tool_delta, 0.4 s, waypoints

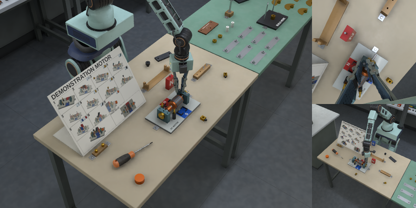R 112 1212 1326, 0 100 0, 99 0 16, 16. Base. Camera 1301, 0 71 71, 100 0 0

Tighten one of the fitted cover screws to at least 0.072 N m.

R501500501500500519485 B500500500
